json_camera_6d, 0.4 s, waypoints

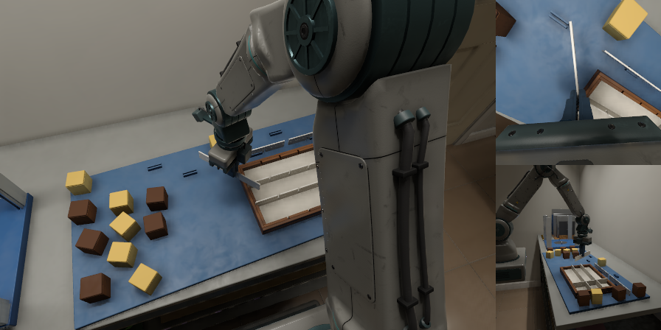R -38 14 715, -1 57 82, 53 -70 49, 2. Base. Camera 696, 1 -57 -82
{"arm": {"position": [-0.038, 0.014, 0.715], "rotation": [-0.850, -0.440, 0.290, 0.527, -0.696, 0.488], "gripper": 0.002}, "base": [0.000, 0.000, 0.000]}

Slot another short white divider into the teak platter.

{"arm": {"position": [0.117, 0.007, 0.722], "rotation": [-0.543, -0.693, 0.474, 0.840, -0.440, 0.317], "gripper": 0.000}, "base": [0.000, 0.000, 0.000]}
